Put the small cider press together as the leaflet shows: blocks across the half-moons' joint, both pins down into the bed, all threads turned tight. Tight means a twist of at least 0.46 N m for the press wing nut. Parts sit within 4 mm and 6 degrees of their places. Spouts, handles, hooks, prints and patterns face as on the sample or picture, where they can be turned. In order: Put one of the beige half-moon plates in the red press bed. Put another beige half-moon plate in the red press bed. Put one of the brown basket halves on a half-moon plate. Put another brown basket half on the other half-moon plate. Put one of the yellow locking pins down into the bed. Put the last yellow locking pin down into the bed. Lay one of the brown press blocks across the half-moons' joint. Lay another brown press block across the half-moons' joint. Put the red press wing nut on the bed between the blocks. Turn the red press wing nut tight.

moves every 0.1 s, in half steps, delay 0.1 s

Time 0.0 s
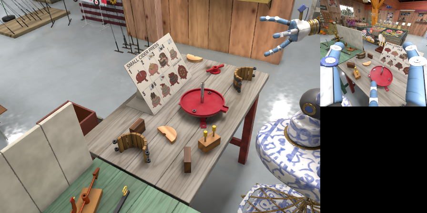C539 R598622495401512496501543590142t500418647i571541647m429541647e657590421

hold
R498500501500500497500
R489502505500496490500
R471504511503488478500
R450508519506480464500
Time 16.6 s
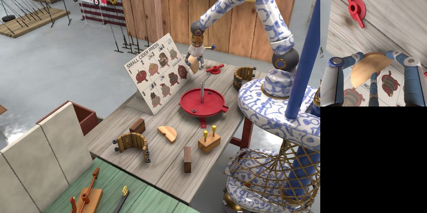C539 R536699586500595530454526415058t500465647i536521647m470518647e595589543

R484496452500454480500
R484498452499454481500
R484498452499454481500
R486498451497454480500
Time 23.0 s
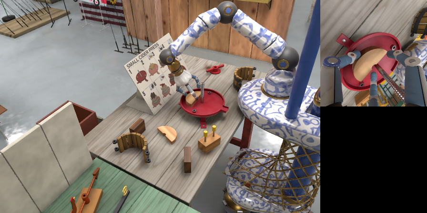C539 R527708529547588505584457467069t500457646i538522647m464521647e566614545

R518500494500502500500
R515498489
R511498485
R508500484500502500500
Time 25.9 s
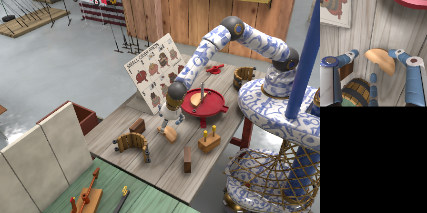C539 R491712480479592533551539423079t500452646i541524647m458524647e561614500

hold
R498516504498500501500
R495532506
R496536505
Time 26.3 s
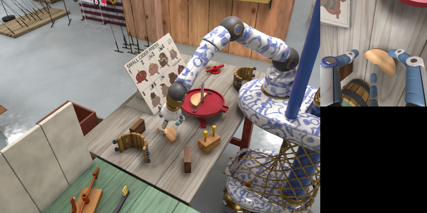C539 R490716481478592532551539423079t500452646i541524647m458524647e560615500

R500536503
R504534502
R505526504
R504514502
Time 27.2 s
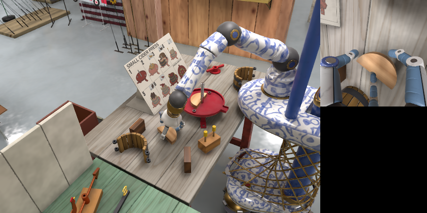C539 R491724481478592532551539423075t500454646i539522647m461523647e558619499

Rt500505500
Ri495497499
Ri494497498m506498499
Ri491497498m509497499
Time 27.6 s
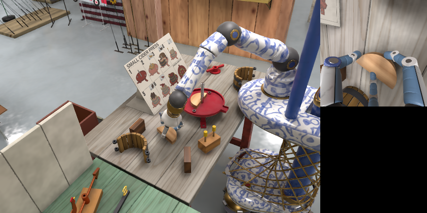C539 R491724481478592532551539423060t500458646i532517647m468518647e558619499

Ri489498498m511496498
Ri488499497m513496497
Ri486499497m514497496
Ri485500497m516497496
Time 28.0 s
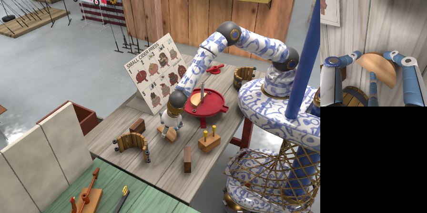C539 R491724481478592532551539423058t500458646i531516647m469516647e558619499

hold
hold
R501482502
R504460499500502500500
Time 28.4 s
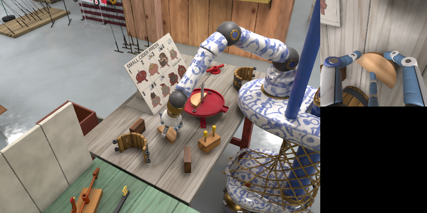C539 R491723481478592532551539423059t500458646i531518647m470516647e558619499

R522438496498510501500
R542426494497518500500
R565434494496528498500
R584448496495538496500
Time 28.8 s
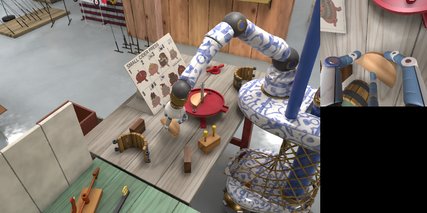C539 R500709480482593533540537416058t500458646i531518647m470516647e566607500

R596462502495542496500
R600472511495546496500
R595480522498548497500
R592488531499550496500
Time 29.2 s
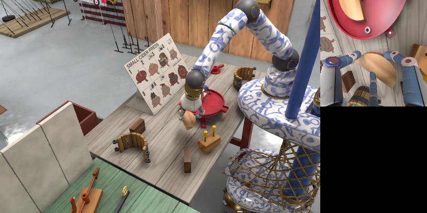C539 R521702482494594533511533406058t500458646i531518647m470516647e577597502

R587492540501550494500
R582494551502550496500
R578496562505550496500
R572498571505548496500
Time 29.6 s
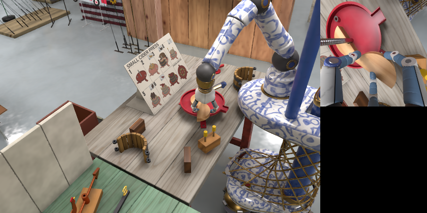C539 R539701493508594533477534409059t500458646i531518647m470516647e586590506

R565502579506546495500
R556504580508544497500
R542508564506534498500
R526512543505520496500
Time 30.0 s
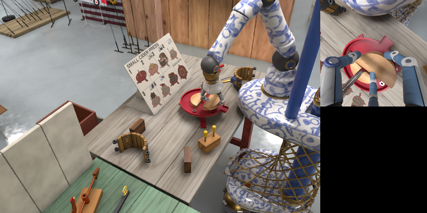C539 R552702509519593533451538421059t500458646i531518647m470516647e592586511

R511510522503510498500
R502502506
hold
hold
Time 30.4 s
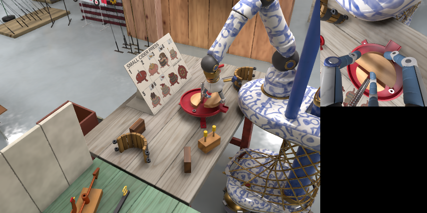C539 R553703512521592533448539424059t500458646i531518647m470516647e591586512

R494512505496500501500
R487522509491500502500
R485524511491500502500
R489522508494500502500
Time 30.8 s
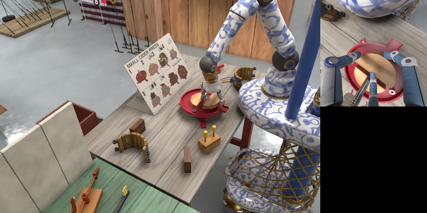C539 R551707513521594529448535423059t500458646i531518647m470516647e588588513

R495520506497500502500
R498516504
R500508500
hold
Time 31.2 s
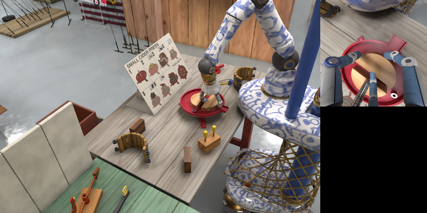C539 R550711514520594527447534422058t500458646i531518647m470516647e586589514

R500500500
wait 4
R501502502
hold
hold
Ri496499499m501502500
Ri494498498m502503499
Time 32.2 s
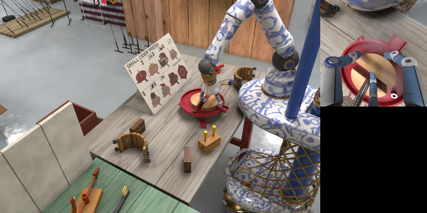C539 R550711514520594527447534422059t500458646i532517647m469516647e586589514

Rt500499500i505504499m494506500
Ri509507499m491507499
Ri513510500m490506500
Rt500499500i506504500m497501500
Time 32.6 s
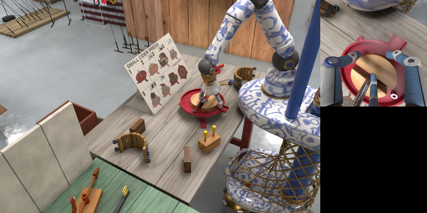C539 R550711514520594527447534422070t500458646i537522646m463522646e586589514

Ri499499500m502497500
Ri495496500m505496500
hold
hold
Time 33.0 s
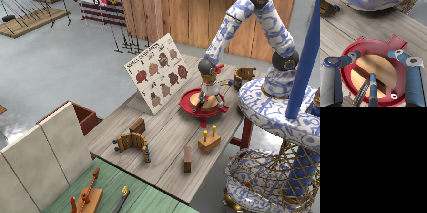C539 R550711514520594527447534422069t500457646i538522647m464520647e586589514

hold
hold
R503496498507500510500
R505494496514498519500
R506492495518492524500
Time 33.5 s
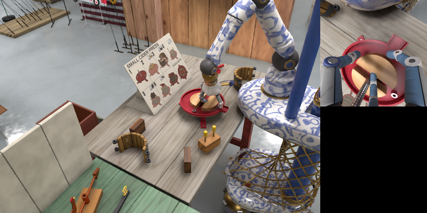C539 R551711514513594532445534423068t500457646i537521647m465520647e589588511

R504492495518486524500
R500492493515478517500m500501500
R495494494514472509500
R492496496512470503500
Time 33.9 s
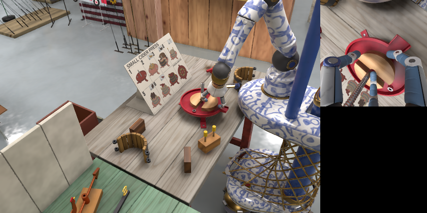C539 R550709513495590544453537420068t500457646i537521647m465520647e594586506

R492496496512470499500
R490498500509480498500
R484498505504490499500
R482500509
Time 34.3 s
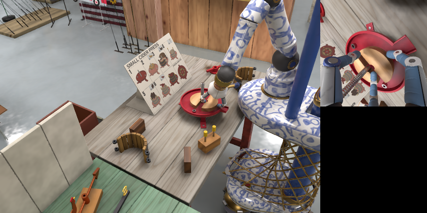C539 R547708513488587548466542416068t500457646i537521647m465520647e593586505

R483500510500498500500
R485500511500496500500
R487500509
R492500506
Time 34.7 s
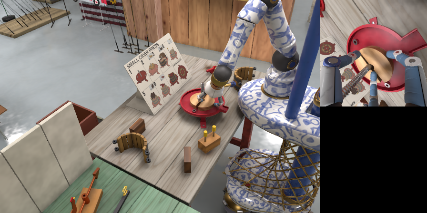C539 R544708515488587548468542415068t500457646i537521647m465520647e592586505

hold
hold
hold
R503480498m498501500
R501460492500504503500
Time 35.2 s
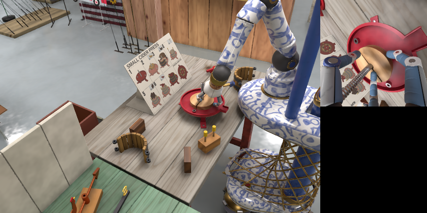C539 R543708515487587548468542415068t500457646i537521647m465521647e593586506

R489454475493520515500
R475460459486536525500
R464472452480546530500
R463484453475548531500
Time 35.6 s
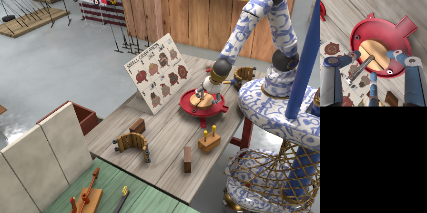C539 R540699508484588544447530421070t500457646i537521647m463521647e598584506

R461490457471546529500
R460492460469546528500
R457496462466546528500
R458498464465546526500
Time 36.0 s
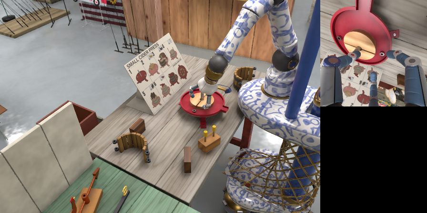C539 R531697498478593530418500442070t500457646i537521647m463521647e598584506

R459498468465546523500
R456500470464546522500
R454502472461546518500
R453502473460546517500
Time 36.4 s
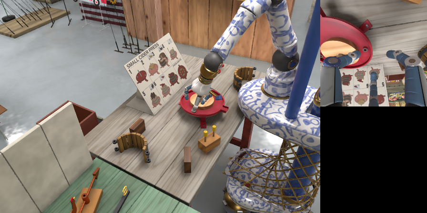C539 R521697491470594514406473478070t500457646i537521647m463521647e596585506

R450502472462548516500
R449504471464550512500
R447504472466552508500
R444504474468552506500
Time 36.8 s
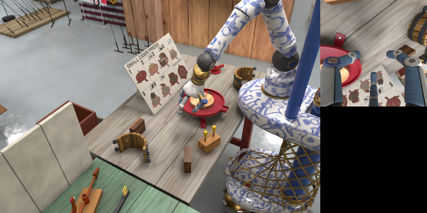C539 R511697485464593501408464517070t500457646i537521647m463521647e592587506

R444506474469554505500
R441506474472556503500
R438504473477556502500
R438506473480558500500
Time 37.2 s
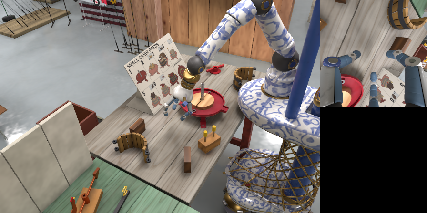C539 R497698478460592496430472565070t500457646i537521647m463521647e582593500

R438506473483560500500
R438506473484560502500
R439504471484560502500
R437504472487562502500
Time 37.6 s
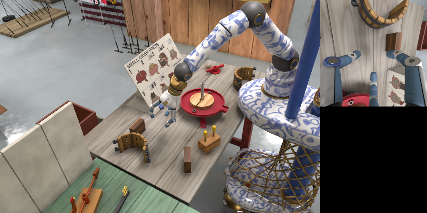C539 R483700472460592502467484593070t500457646i537521647m463521647e575603489

R437506472485562503500
R439506471484560505500
R440506472482558509500
R442506468480558510500
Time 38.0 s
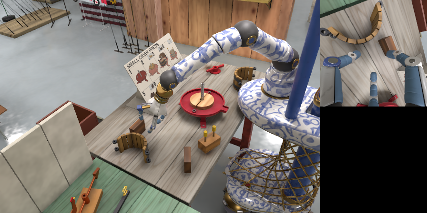C539 R471701467461592508507494600070t500457646i537521647m463521647e569614481

R450504472477550509500
R462504478479538508500
R477502489488522507500
hold
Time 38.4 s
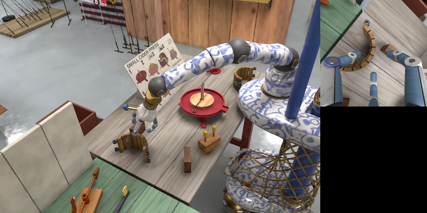C539 R459702460459591509545512589070t500457646i537521647m463521647e561629477

hold
hold
hold
hold
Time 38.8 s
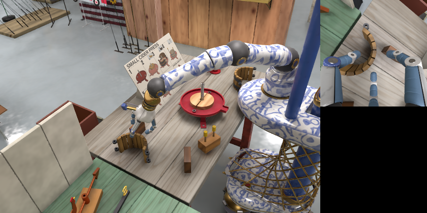C539 R459702460458590509545513588070t500457646i537521647m463521647e562629477

R502512496t500505500i496498500m504497500
R504526495500498500500
R504534495t500505500i496498500m504498500
R502534499t500505500i496498500m505498500
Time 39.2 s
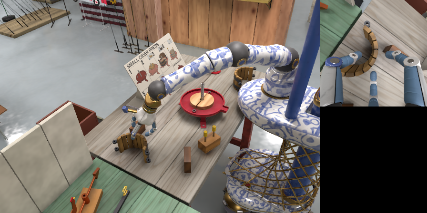C539 R460707459458590508545512589061t500462647i534519647m466519647e561630476

R498530497t500502500i499499500m501500500
R498522494t500509498i488493497m512493497
R499512496t500502500i498499500m502499500
Rt500507499i492495498m508495498
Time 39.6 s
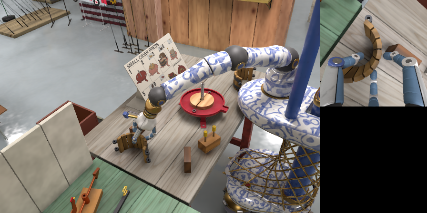C539 R459712458458590508545512589045t500469646i527515645m474515645e560633475

Rt500498501i503502501m497502501
Rt500497501
hold
hold
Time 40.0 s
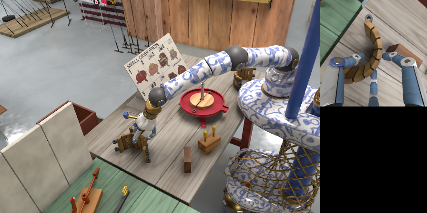C539 R459712458458590508545512589051t500466647i529517646m471517646e560633475

R500498500
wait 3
Rt500516501i490495500m509494500
Rt500517500
Rt500519499
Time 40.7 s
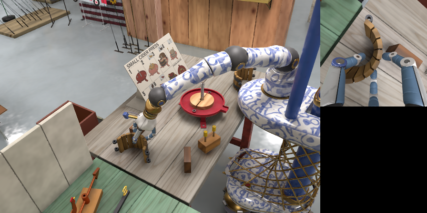C539 R459712458458590508545512589035t500478648i523514647m477513647e560633475

Rt500521495m505497500
Ri499499500m502499500
Rt500517493
Rt500522488i499495500m502496499
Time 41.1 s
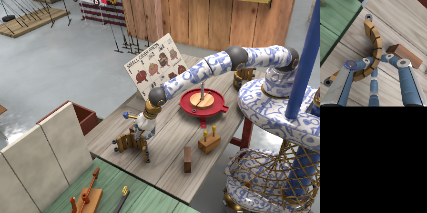C539 R459712458458590508545512589023t500492646i520515647m480515647e560633475

Rt500523487i499492500m502492499
Ri498487498m502487498
Ri496482496m502480496
Ri494478493m504478494
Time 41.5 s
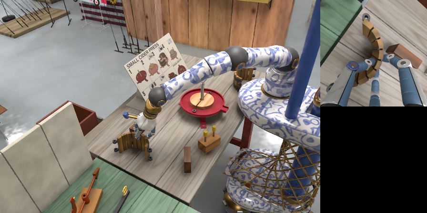C539 R459711458458590509545512589022t500496645i521517648m480518648e561633475

hold
R498496501
R498480501
R501458502500500500500
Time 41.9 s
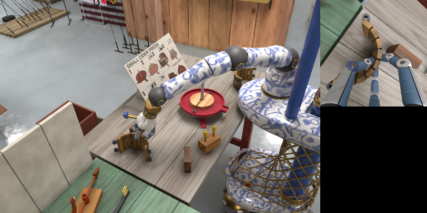C539 R459711458458590509545512589022t500494646i521514648m480516647e560633475

R509432508500494497500
R515412521500488497500
R528410541501478494500
R538422559501470492500
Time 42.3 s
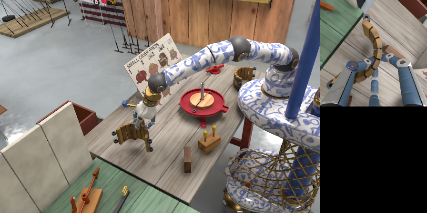C539 R463693463460591505536511593022t500494647i521514648m480515647e565620481

R544440574503462490500
R549454583503456490500
R552468591501452492500
R550480595498452491500
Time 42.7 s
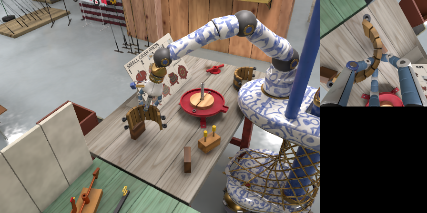C539 R473683480465594495506507600022t500494647i521513648m480515647e572603496

R548488596498452494500
R551494597498452494500
R554500597498450497500
R555504591496450498500
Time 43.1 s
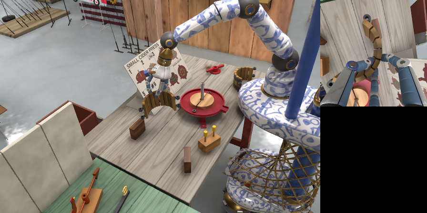C539 R484682501472594483470508595022t500493647i521513647m480515647e578595514

R559504591494450499500
R564504587496452501500
R569506581494452502500
R574510574492452503500
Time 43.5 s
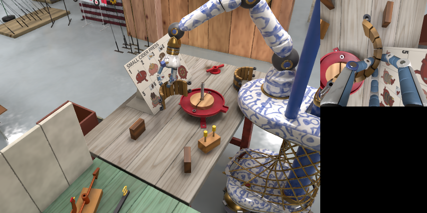C539 R498684519479593471437510577022t500493647i521513647m480515647e584591528

R581514567491454504500
R581516557492458506500
R564520540494468505500
R541520522496482501500
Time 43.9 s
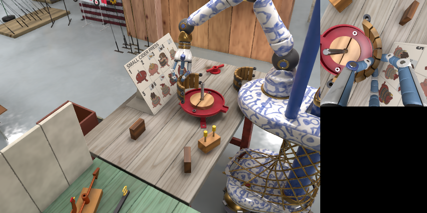C539 R513687531485591462418510556022t500493647i521513647m480515647e590589535

R522514509497492500500
hold
hold
hold
